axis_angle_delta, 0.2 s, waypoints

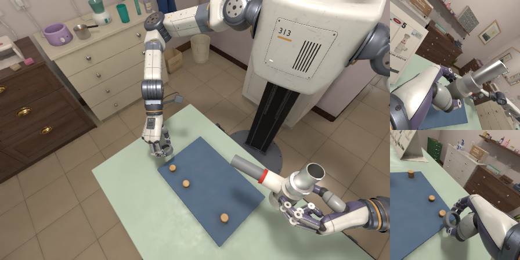R 514 -257 898, 1 28 -96, 95 30 10, 40, tips 15 19 124, 24 74 126, 5 74 125, -10 41 57, -22 42 51. L 502 155 1078, -16 -97 -18, -98 14 12, 44, tips 10 -15 124, 24 -74 125, 7 -76 125, -10 -42 56, -22 -41 51. Base. Camera 720 55 1529, -44 -35 -83, -57 82 -4

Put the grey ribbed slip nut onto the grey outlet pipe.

right position: -0.1 2.4 2.1; rotation: 0.69 -0.27 0.67 15.9; gripper: 2.6; thumb: 0.4 3.9 -1.4; index: -0.2 -2.1 -0.6; middle: 0.0 -2.1 -0.8; ring: 0.0 0.2 -0.1; little: 0.1 -0.1 0.0
left position: 0.0 0.0 0.0; gripper: 2.9; thumb: 0.8 -4.1 -1.3; index: -0.2 2.0 -0.6; middle: -0.1 1.9 -0.6; ring: 0.0 0.0 0.0; little: 0.1 0.1 0.0
base: 0.0 0.0 0.0
